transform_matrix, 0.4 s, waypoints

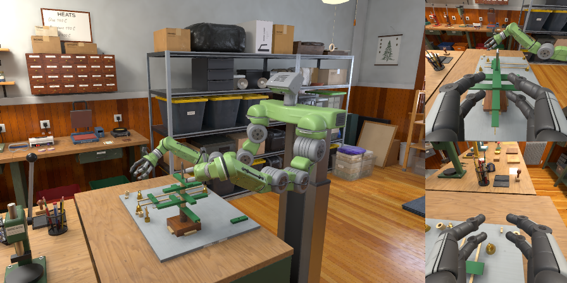R 733 -448 158, 82 13 -55, 15 -99 -1, 36, tips 19 -26 147, 18 26 147, -18 26 147, -18 -26 147. L 632 99 321, 2 -92 -40, -100 -3 1, 38, tips 18 27 147, 18 -27 147, -18 -27 147, -18 27 147. Base. Camera 1112 1104 749, -48 -84 -25, -87 49 0
right matrix: 0.547 0.147 0.824 0.733 0.074 -0.989 0.127 -0.448 0.834 -0.008 -0.552 0.158; gripper: 0.036; thumb: 0.019 -0.026 0.147; index: 0.018 0.026 0.147; middle: -0.018 0.026 0.147; ring: -0.018 -0.026 0.147
left matrix: 0.016 -1.000 0.023 0.632 -0.399 -0.028 -0.917 0.099 0.917 0.006 -0.399 0.321; gripper: 0.038; thumb: 0.018 0.027 0.147; index: 0.018 -0.027 0.147; middle: -0.018 -0.027 0.147; ring: -0.018 0.027 0.147
base: 0.000 0.000 0.000

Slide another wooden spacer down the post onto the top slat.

right matrix: 0.530 -0.238 0.814 0.782 -0.130 -0.971 -0.200 -0.509 0.838 0.000 -0.546 0.083
left matrix: 0.013 -1.000 0.025 0.632 -0.394 -0.028 -0.919 0.099 0.919 0.002 -0.394 0.321; thumb: 0.018 0.026 0.147; ring: -0.018 0.026 0.147
base: 0.000 0.000 0.001
